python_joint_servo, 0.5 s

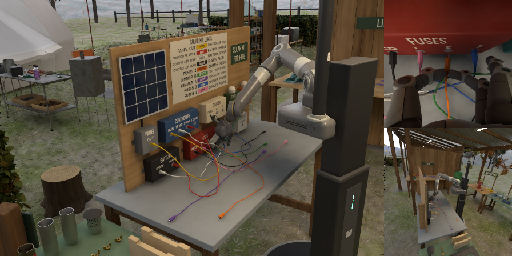R joints 28 75 51 119 59 -56 26, 599 174 61, 49 12 -86, 24 -97 0, 5, tips 0 -17 159, 30 95 177, 0 11 161, -30 95 176. Torso joints 897. Base. Camera -923 1364 851, 78 -53 -33, -57 -82 -4
arm.servo_j([0.491, 1.308, 0.898, 2.073, 1.038, -0.973, 0.452])
arm.gripper.move(0.005)
arm.move_thumb(0.000, -0.017, 0.159)
arm.move_index(0.030, 0.095, 0.177)
arm.move_middle(0.000, 0.011, 0.161)
arm.move_ring(-0.030, 0.095, 0.176)
torso.move(0.897)
base.move(0.000, 0.000, 0.000)

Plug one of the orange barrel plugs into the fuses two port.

arm.servo_j([0.493, 1.337, 0.891, 2.062, 1.014, -0.983, 0.459])
arm.gripper.move(0.000)
arm.move_thumb(0.000, -0.009, 0.155)
arm.move_index(0.030, 0.093, 0.177)
arm.move_middle(0.000, -0.001, 0.154)
arm.move_ring(-0.030, 0.094, 0.176)
